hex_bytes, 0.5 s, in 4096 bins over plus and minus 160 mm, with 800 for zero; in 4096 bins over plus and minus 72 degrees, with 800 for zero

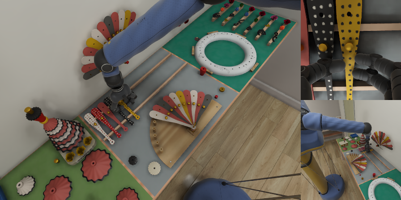R -202 810 446, 0 100 1, 74 0 67, 14, tips 0 -21 159, 15 16 160, -15 13 160. Base. Camera 1590, -6 86 51, 100 8 0

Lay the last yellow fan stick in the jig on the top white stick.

62F87B478803804774FFF800800800800800800800800800800800800
